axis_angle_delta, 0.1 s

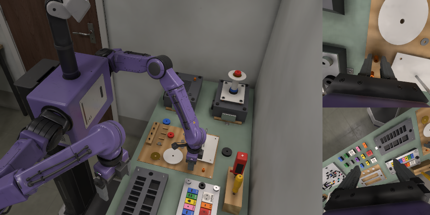R 369 -330 374, 0 0 -100, 29 96 0, 94. L 554 66 21, 0 0 -100, -1 100 0, 26. Base. Camera 628 -732 1092, -21 72 -66, 96 29 1

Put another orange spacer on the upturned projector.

right position: 0.0 0.0 0.0
left position: 0.0 0.0 -0.2; rotation: -0.16 -0.88 -0.44 0.1
base: 0.0 0.0 0.0
